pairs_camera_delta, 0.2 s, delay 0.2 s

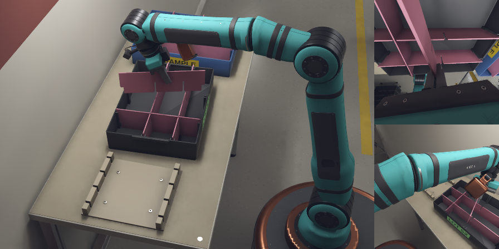R -66 -152 1604, 38 66 65, -5 -69 72, 2. Camera 1155, 0 -72 -69

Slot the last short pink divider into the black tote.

position x=+9 y=-19 z=+24 rotation rx=+0.3 ry=+9.9 rz=+8.8 grip=-2
